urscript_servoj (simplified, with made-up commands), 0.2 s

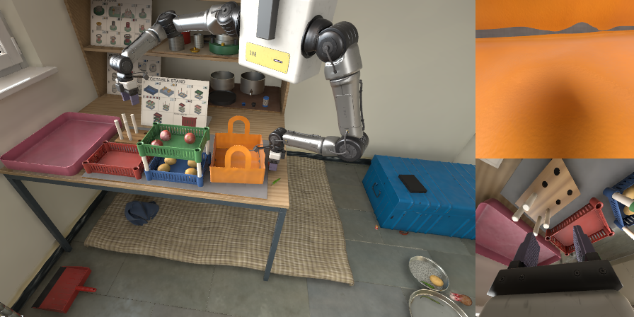R joints 41 79 -64 91 81 -68 4, 415 -566 269, 0 0 -100, -14 99 0, 60. L joints -7 29 -83 107 -3 -77 24, 32 82 17, 0 0 -100, -87 -50 0, 49. Torso joints 534. Base. Camera 852 569 813, -57 -52 -63, -69 72 4
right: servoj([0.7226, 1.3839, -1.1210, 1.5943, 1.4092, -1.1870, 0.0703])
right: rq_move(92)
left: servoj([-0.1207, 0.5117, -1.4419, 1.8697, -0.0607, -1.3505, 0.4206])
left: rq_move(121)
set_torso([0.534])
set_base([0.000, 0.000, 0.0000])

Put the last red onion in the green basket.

left: servoj([-0.1278, 0.5342, -1.4390, 1.9888, -0.0629, -1.4448, 0.4098])
left: rq_move(149)
